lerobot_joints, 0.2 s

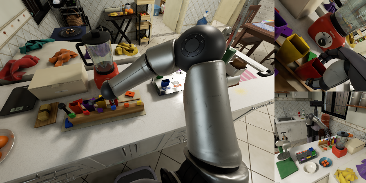R joints 134 11 40 113 -104 -45 107, 496 7 82, 0 0 -100, 100 -6 0, 44, tips 13 11 105, 20 68 105, 5 67 105, -8 34 55. Torso joints 806. Base. Head -16 50. Camera 124 -22 564, 61 -18 -77, -28 -96 0
{"j1.pos": 134.2, "j2.pos": 10.8, "j3.pos": 40.2, "j4.pos": 112.6, "j5.pos": -103.8, "j6.pos": -44.9, "j7.pos": 106.9, "grip.pos": 55, "thumb_x.pos": 12.9, "thumb_y.pos": 10.6, "thumb_z.pos": 104.7, "index_x.pos": 19.9, "index_y.pos": 67.6, "index_z.pos": 105.1, "middle_x.pos": 4.9, "middle_y.pos": 67.2, "middle_z.pos": 105.3, "ring_x.pos": -8.4, "ring_y.pos": 33.5, "ring_z.pos": 55.1, "t1.pos": 805.7, "forward.pos": 0.0, "left.pos": 0.0, "turn_left.pos": 0.0, "pan.pos": -16.2, "tilt.pos": 50.4}

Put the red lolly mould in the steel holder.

{"j1.pos": 134.3, "j2.pos": 10.8, "j3.pos": 40.2, "j4.pos": 112.6, "j5.pos": -103.8, "j6.pos": -44.9, "j7.pos": 106.9, "grip.pos": 43, "thumb_x.pos": 12.9, "thumb_y.pos": 16.6, "thumb_z.pos": 104.7, "index_x.pos": 19.9, "index_y.pos": 62.6, "index_z.pos": 105.1, "middle_x.pos": 4.9, "middle_y.pos": 62.2, "middle_z.pos": 105.4, "ring_x.pos": -8.3, "ring_y.pos": 33.5, "ring_z.pos": 55.2, "t1.pos": 805.7, "forward.pos": -0.2, "left.pos": -0.1, "turn_left.pos": 0.0, "pan.pos": -16.2, "tilt.pos": 50.4}
